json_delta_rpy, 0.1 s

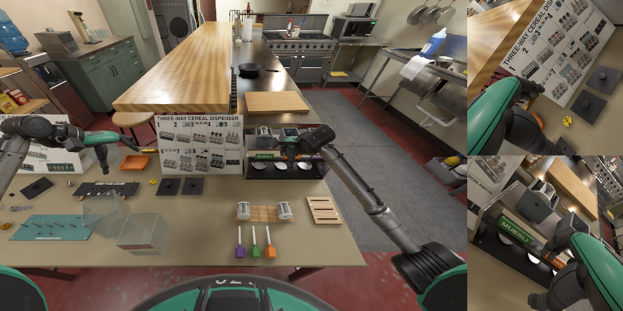R 497 -207 1010, 0 -5 -100, 100 -1 1, 64, tips 15 7 125, 24 86 125, 7 86 125, -10 40 66, -22 39 59. L 454 386 1065, 1 1 -100, -90 43 0, 96, tips 15 12 123, 21 -106 124, 4 -106 125, -13 -107 122, -28 -104 102. Base. Head 0 45. Camera 87 0 1458, 70 0 -71, 0 -100 0

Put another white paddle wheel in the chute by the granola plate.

{"right": {"position": {"x": -19.3, "y": -1.1, "z": -14.5}, "grip": 0.67}}
